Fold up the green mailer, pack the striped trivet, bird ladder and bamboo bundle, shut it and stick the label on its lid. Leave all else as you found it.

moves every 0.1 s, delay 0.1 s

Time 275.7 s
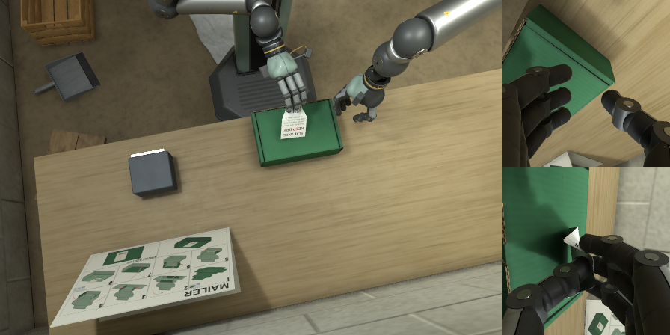C579 R533751343538547420521412458000t500496644i523503644m500509647r477503646e439744419 L567746332489598484567495426027t500523644i523478646m500478646r477478646e634655373

L451503474501523492500e438492461
L452503475501523492500
L454503476501523492500e432491473
L462503480501519493500e439486482
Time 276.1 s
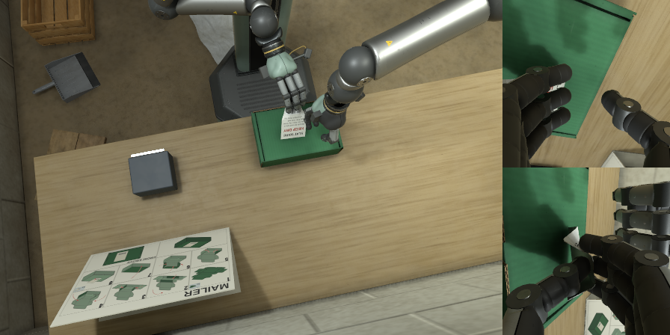C579 R533751342538547420520412458000t500496644i523503644m500509647r477503647e439744419 L546748320497599489536491407027t500523644i523478646m500478646r477478646e606652357

L472502485500514495500e454490490
L485500492500508497500
hold
hold
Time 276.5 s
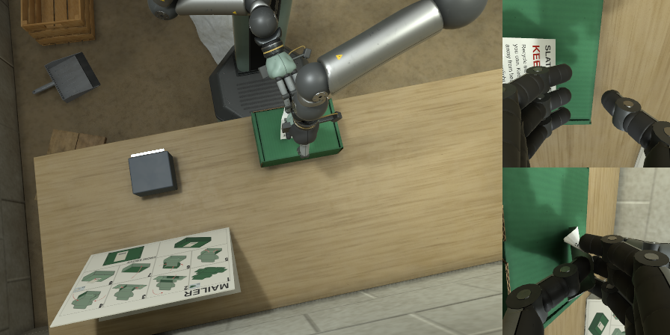C579 R533751342539547420520412458000t500496644i523503644m500509647r477504647e439745419 L536748314503599490518490402027t500523644i523478646m500478646r477478646e593649355

hold
hold
hold
R501501501501501500500
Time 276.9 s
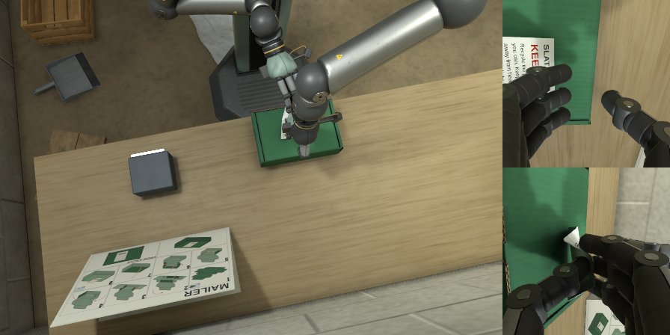C579 R533751343539547420520412458000t500496644i523503644m500509647r477504647e439745419 L536748314502599490518490402027t500523644i523478646m500478646r477478646e593649355

R502504500502502501500
R503508499503502501500
R502510498503502501500 L501500501
R500510498503501502500 L500502501
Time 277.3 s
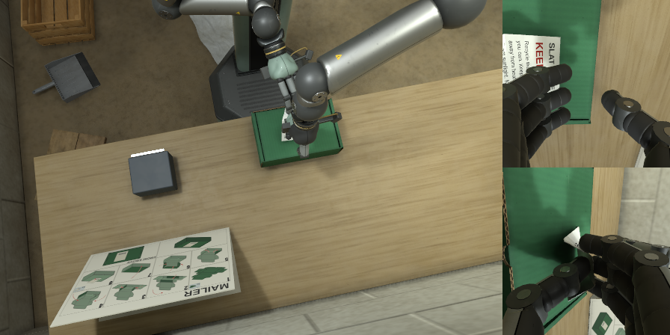C579 R534754342536550421520413455000t500496644i523503644m500509647r477504647e443746419 L536748314502599490518490402027t500523644i523478646m500478646r477478646e593649355

R499510498504500502500 L500505502
R500511498504500502500 L500508502
R500511499503500502500 L500511502
R500508499503500501500 L500511502
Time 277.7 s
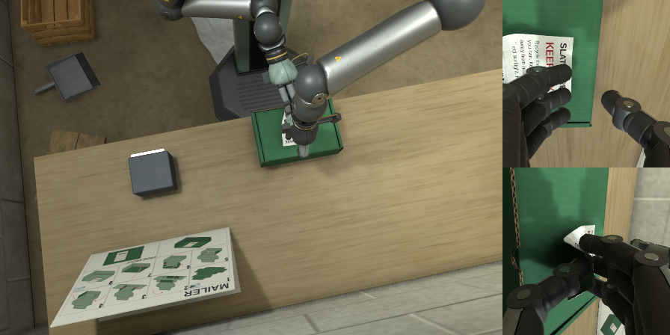C579 R534759341534555424523417450000t500496644i523503644m500509647r477504647e443746418 L536751314502599490518490402027t500523644i523478646m500478646r477478646e593651354

R500506499 L501511502
R500503500 L500511502
Rr500495497 L500511502
L500511502
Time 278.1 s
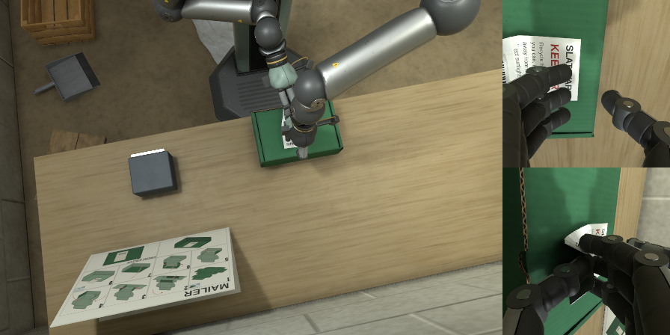C579 R534761340534557425523418448000t500496644i523503644m500509647r477504647e443746418 L536757315502599490519490402027t500523644i523478646m500478646r477478646e592654354

L500510502
L500509502
L500506501
L500503501
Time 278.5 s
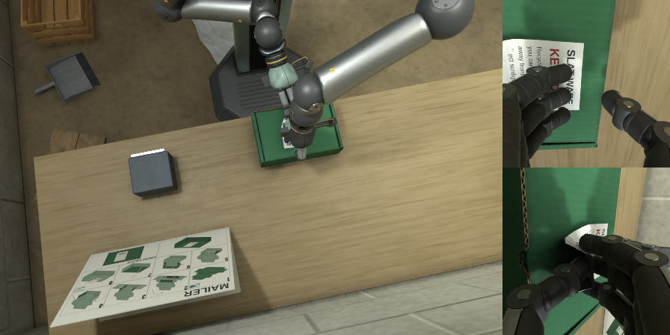C579 R534761340534557425523418448000t500496644i523503644m500509647r477499644e443746418 L536761315502599490518490402027t500523644i523478646m500478646r477478646e592657354

hold
hold
hold
L501502501
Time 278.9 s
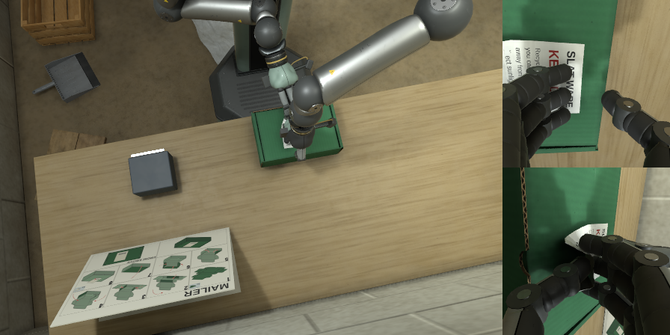C579 R534761340534557425523418448000t500496644i523503644m500509646r477499644e443746418 L536762315502599490518490402027t500523644i523478646m500478646r477478646e592657354

L501507500
L500510500
L500511501
L500510501
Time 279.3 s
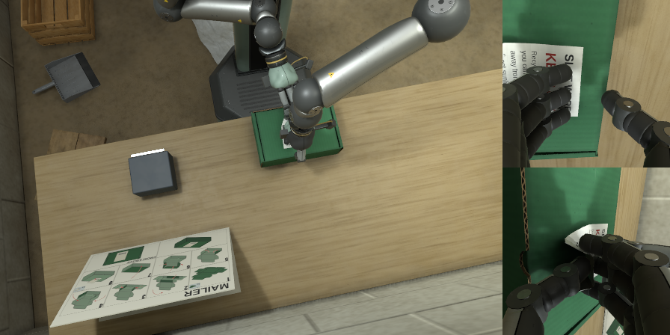C579 R534761340534557425523418448000t500496644i523503644m500509646r477499644e443746418 L536765315502599490518490402026t500523644i523478646m500479646r477479646e591659353

L501509500r500499501
L501507500i500498501
L501506500i500498502m500497502r500497502
hold
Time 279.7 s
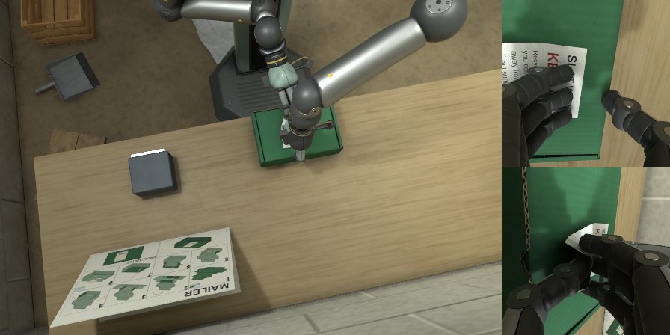C579 R534761340534557425523418448000t500495644i523503644m500509646r477499644e443746417 L536765315502600491518490402025t500523645i523480645m500480645r477480645e591660353

L501505500i500497502m500496502
Lm500496502r500496502
Li500497502
Lm500496502r500496502
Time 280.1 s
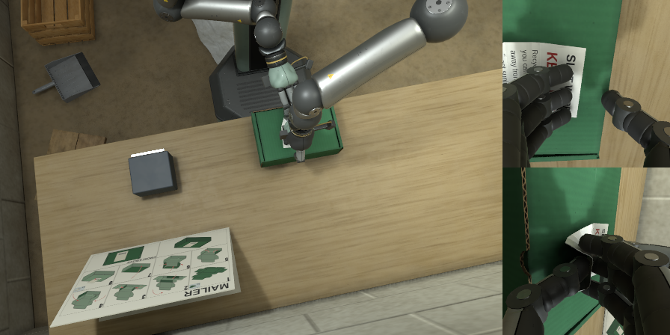C579 R534761340534557425523418448000t500495644i523503644m500509646r477499644e443746417 L536765314502600491519490402027t500523645i523479647m500479646r477479646e591660353

hold
Lm500496502r500496502
L501506501499500500500
Lm500496502
Rt500503499m500494497
Rt500499500m500499500
Ri500501500m500501500r500501500 Li500497501
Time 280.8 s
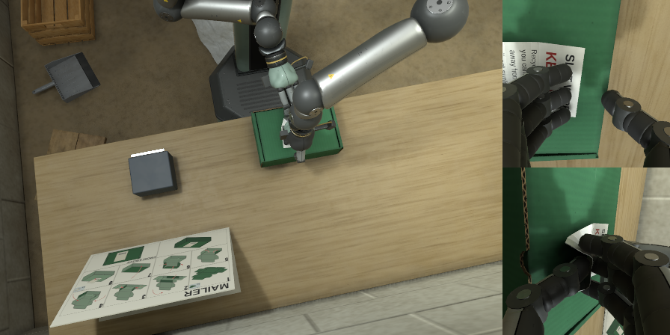C579 R534761340534557425523418448000t500495644i523503644m500509647r477499644e443746417 L536765314502600491519490402027t500523645i523478647m500479647r477478647e591660353

Rt500499500 Lm500495501
Rt500499500i500502500m500501500r500502500 L501506502
Rt500498500i500502500m500501500r500502500
Rt500494500i500506501m500505500r500506501
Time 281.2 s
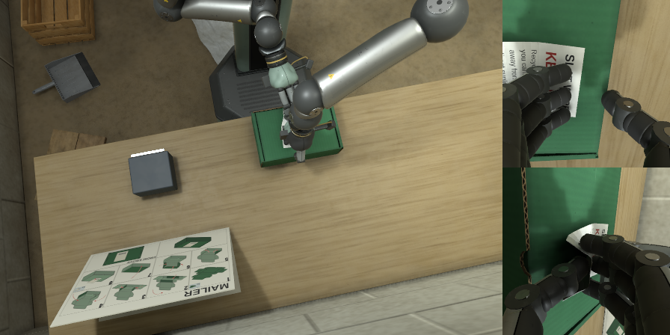C579 R534761340534557425523418448000t500494645i523505644m500510647r477500644e443746417 L536765314502600490519490402027t500523645i523478647m500478647r477478647e591660354

Rt500488500i500510502m500508500r500513502
Rt500483500i500514502m500511500r500516502 Lr500496501
Rt500483499r500514502
Rt500486499m500504500r500509501
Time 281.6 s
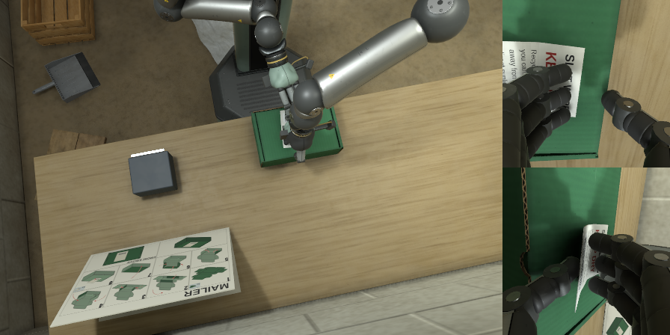C579 R534761340534557425523418448020t500481645i523516646m500519647r477513646e443746417 L536765314502600490519490402027t500523645i523478647m500478647r477478647e591660354

Rt500490499i500502500
Rt500495499m500499500
Rt500498500r500501500 Lr500496502
R499499503t500501500
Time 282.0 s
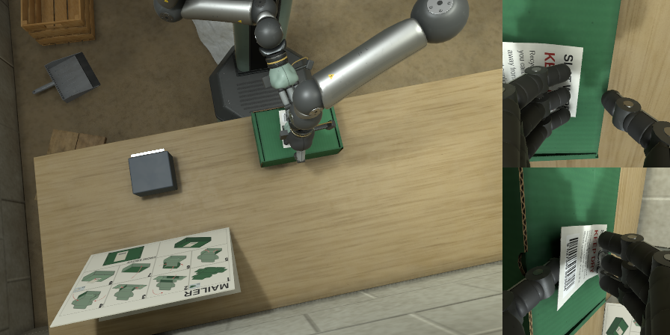C579 R534761340534557425523418448032t500471644i523520647m500521647r477519646e443746417 L536765314502600490519490402028t500523645i523477647m500478647r477478647e591660353

R498499506501500501500t500502501m500499500
R497500508t500504501 Li500499501
R496499511t500504500
R495499515500500500500t500504500 L501505501m500497501r500496501
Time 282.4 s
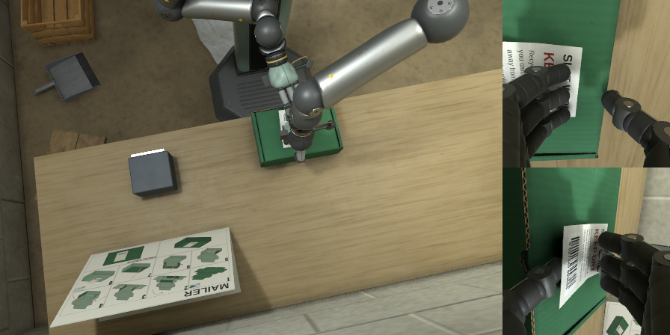C579 R533761341533557425523418448029t500474645i523520646m500520647r477520646e443746419 L536765315502600491519491402029t500523645i523477647m500477647r477478647e591659354

R494498518t500504499
R488496518499500499500 Li500501501m500500501
R481494515498499499500t500502500e473490505
R470492509497498499500e455483496 Li500502500m500500501
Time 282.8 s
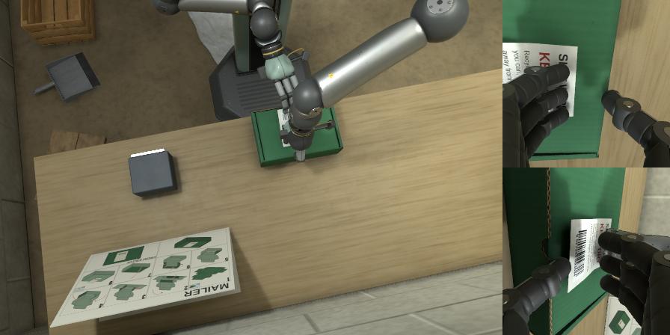C579 R529760348534556424523417449025t500477645i523520646m500520647r477520646e436743423 L536765315502600491519490402030t500523645i523477647m500476647r477477647e591660354

R459492500498496499500 L501506500m500500501r500498501
R452492492498494499500e421456477 Lm500501501
R448491487498493499500e417440479 Li500502500
R448491487498492499500e421426482
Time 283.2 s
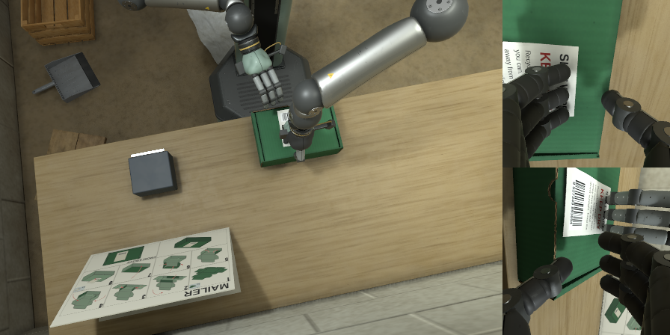C579 R511756347540553425525415454024t500478645i523520646m500520647r477520646e405725416 L536765315502600491519491402029t500523645i523477647m500476647r477477647e591659354

R449492488498492499500e432416481 Lm500501501r500498501
R455493489499493499500e450418478
R464493491499494499500 Lm500502501
R478495494500496499500 Lm500502500
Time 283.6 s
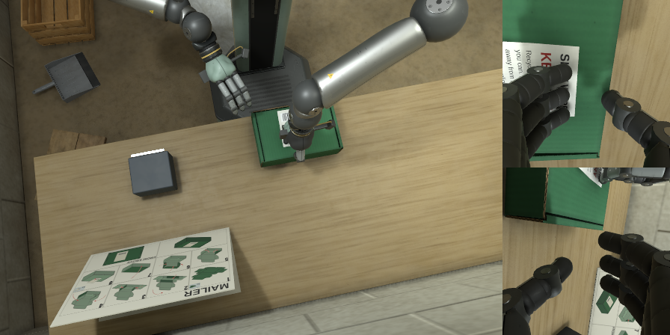C579 R489752341550550429529413459024t500478645i523520646m500520647r477520646e382691406 L536765315502600491518491402028t500523645i523479647m500477647r477478647e591660354

R491498497 Lr500498500
hold
Lm500502500
hold
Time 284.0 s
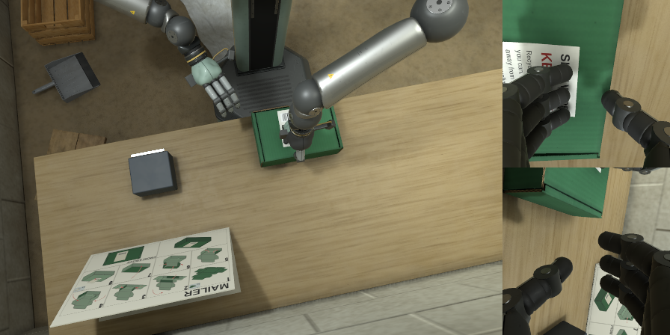C579 R486752340551550430529413459024t500478645i523520646m500520647r477520646e380686404 L536765315502600491519491402028t500523645i523479647m500478646r477478646e591660353

Lr500498501
hold
R501500499 Li500499500m500502500
hold
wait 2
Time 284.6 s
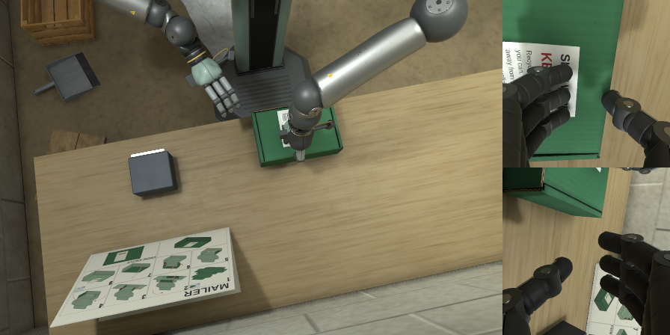C579 R486752340551550430529413459024t500478645i523520646m500520647r477520646e381686404 L536765315502600491518491402028t500523645i523479646m500478646r477478646e591660354

L502504502i500499500
L503503504m500502500
L504503509m500502501
L505502514
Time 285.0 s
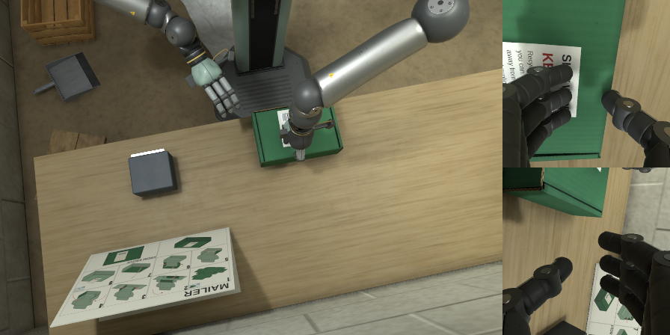C579 R486752340551550430529413459024t500478645i523520646m500520647r477520646e381686404 L536765316502600490519490402025t500523645i523479646m500481646r477480646e593659354

R502499502 L504502519i500498501r500496502
L501503522m500497501
L498504524i500497501m500496501r500495502
L497504524m500495501
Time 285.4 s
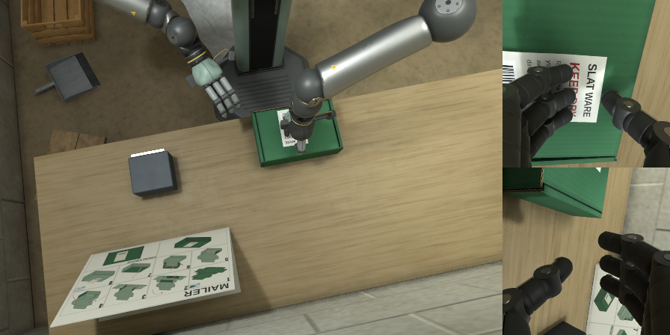C579 R487752340551550430529413459024t500478645i523520646m500520647r477520646e381687404 L536765324502599490519489402023t500523645i523480646m500482646r477481646e596660354

L497504524m500494501r500493502
L498505525i500495502m500493502r500492502
L497505522m500493502r500492502
L494504517m500493502r500491502
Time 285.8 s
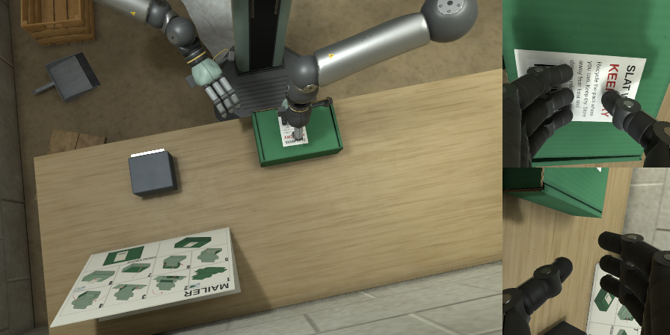C579 R486752340551550430529413459024t500478645i523520646m500520647r477520646e381687404 L534766332502599489519489402025t500523645i523479646m500481646r477480646e596660354

L492504508i500495502
L493504497m500493501r500492502
L495504488m500493501
L499503482m500495501
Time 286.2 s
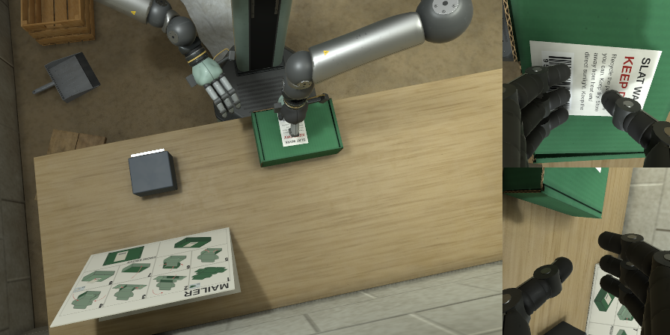C579 R487752340551550430529413459024t500478645i523520646m500520647r477520646e381687404 L531765331502600491518491402031t500523645i523475647m500474647r477473647e593661354

L503503478m500498501
L505502477i500501500m500501500r500501501
L507502478i500503499m500504499r500505500
L507502478m500505499r500508500
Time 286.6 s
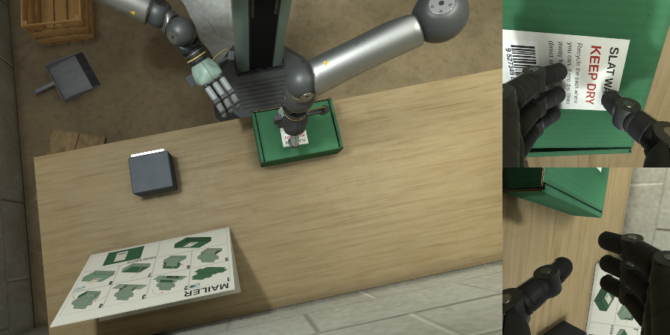C579 R486752340551550430529413459024t500478645i523520646m500520647r477520646e381687404 L532765323501600491518491402031t500523645i523475648m500474647r477468648e592660354

L507501478i500503499r500510499
L505501479r500510499
L504500482r500508500
L504501485r500506500
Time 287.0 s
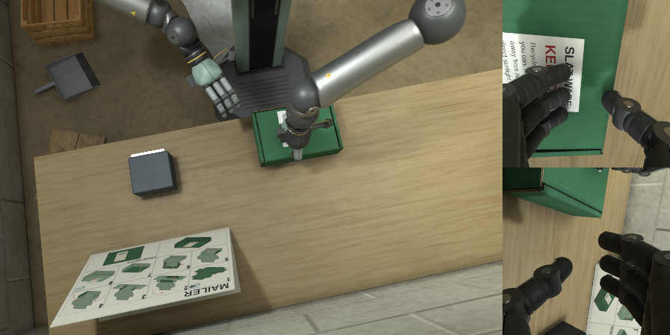C579 R487752340551550430529413459024t500478645i523520646m500520647r477520646e381687404 L534765313502600491518490402028t500523645i523478647m500478647r477478647e590661353

L503501491
Lr500501499
Lr500500499
Lr500499499
Lr500498500
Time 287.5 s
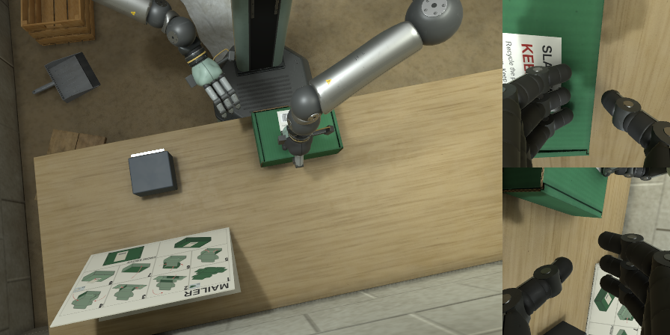C579 R487752340551550430529413459024t500478645i523520646m500520647r477520646e381687404 L535765311502599490518490402028t500523645i523478647m500478647r477481646e590661353

Rt500497500i500504500m500504500r500504500 L502496501t500504500i500496500m500496500r500494500
Rt500493500i500507500m500507500r500507500 L502488501t500507501i500492500m500492500r500491501
Rt500490500i500510500m500510500r500510500 L503478502499499501500t500510500i500490500m500489500r500489500
Rt500488500i500511500m500511500r500511500 L506469505499498501500t500512500i500489500m500489500r500488500
Rt500488500i500512500m500512500r500512500 L516467512500494503500t500511500i500490500m500491500r500489500
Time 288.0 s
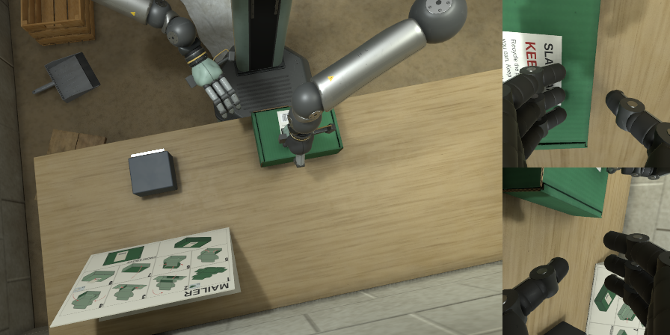C579 R486752340551550430529413459039t500471645i523527647m500528647r477527647e381687404 L536759311501599489520489403043t500530645i523470647m500470647r477471647e593656354

Rt500491500i500509500 L528475523500488505500r500493500
L537484530500485507500
L540487532499484508500i500499500e559497523
L540487532499484508500e557496528
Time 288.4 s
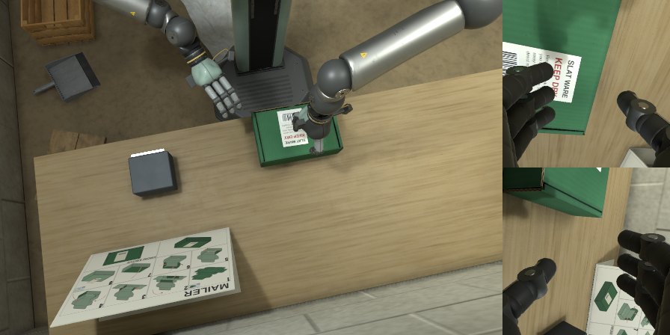C579 R487752340551550430529413459058t500462645i523537647m500537647r477537647e381687404 L548749321495599488537491408058t500539645i523462647m500463647r477463647e616652362

L539487533500483508500
L537489533500483508500
L538489533500484508500
L535490530500486507500
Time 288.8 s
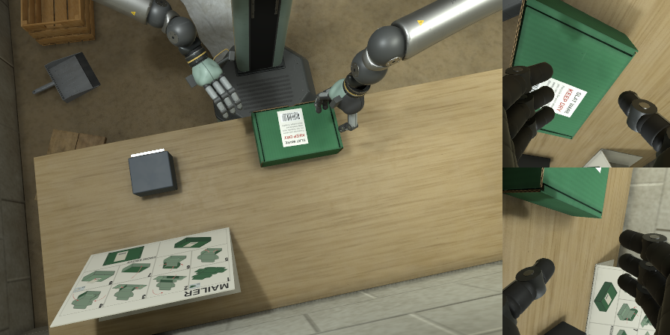C579 R487752340551550430529413459059t500461645i523538647m500538647r477537647e381686404 L564744335487598484560495420059t500539645i523462647m500463647r477463646e640653379

L528492524500488506500
L518495515500492504500
L507497507
hold
